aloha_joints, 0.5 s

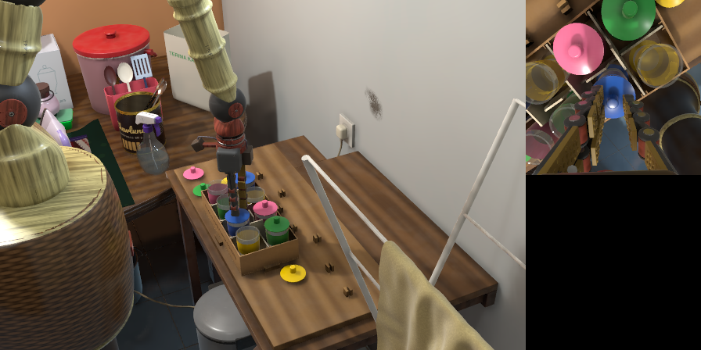R joints -17 21 50 96 1 14 40, 462 130 146, 0 0 -100, -42 -91 0, 23. Torso joints 418. Base. Camera 253 -1132 1085, 18 81 -56, 97 -25 -5
[-0.288, 0.358, 0.864, 1.668, 0.016, 0.249, 0.703, 0.17, 0.418, 0.000, 0.000, 0.000]

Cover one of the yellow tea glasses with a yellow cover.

[-0.132, 0.327, 0.807, 1.656, 0.010, 0.353, 0.494, 0.22, 0.418, 0.000, 0.000, 0.000]
